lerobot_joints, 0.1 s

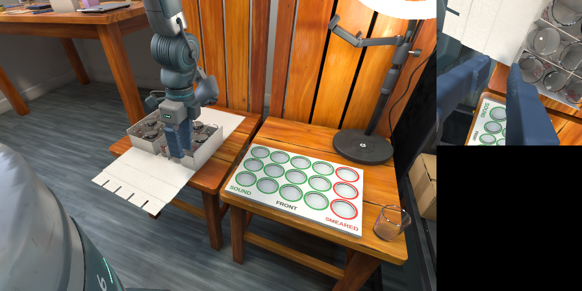R joints -44 60 108 17 15 77, 359 349 521, -8 2 -100, 75 66 -5, 29. Torso joints 32. Base. Camera 249 -139 901, 31 72 -62, 90 -44 -7
{"j1.pos": -44.5, "j2.pos": 59.8, "j3.pos": 108.2, "j4.pos": 16.5, "j5.pos": 14.8, "j6.pos": 76.8, "grip.pos": 32, "t1.pos": 32.1, "forward.pos": 0.0, "left.pos": 0.0, "turn_left.pos": 0.0}

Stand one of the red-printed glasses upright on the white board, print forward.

{"j1.pos": -46.8, "j2.pos": 59.6, "j3.pos": 108.8, "j4.pos": 0.0, "j5.pos": 8.5, "j6.pos": 97.5, "grip.pos": 25, "t1.pos": 32.1, "forward.pos": 0.0, "left.pos": 0.1, "turn_left.pos": 0.0}
